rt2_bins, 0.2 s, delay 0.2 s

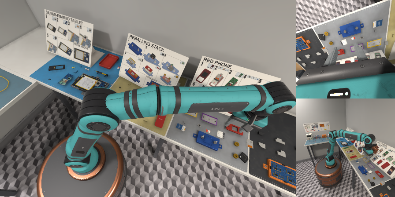R 559 -623 213, -1 0 -100, -14 99 0, 51. Camera 108 -433 780, 49 29 -82, 58 -81 6

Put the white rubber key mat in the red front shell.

0 142 124 90 128 129 132 137
